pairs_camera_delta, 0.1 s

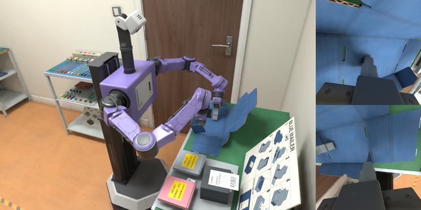R 235 96 1204, 17 62 76, -30 77 -57, 0. L 344 78 1378, -12 99 4, -32 0 -95, 0. Base. Camera 1641, -7 -83 -55

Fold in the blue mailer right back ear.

R: position x=+30 y=+23 z=-39 rotation rx=+11.4 ry=+1.4 rz=-3.6 | L: position x=+1 y=+7 z=+5 rotation rx=+0.8 ry=-0.1 rz=+0.2 | base forward=+0 left=+0 turn_left=+0.0
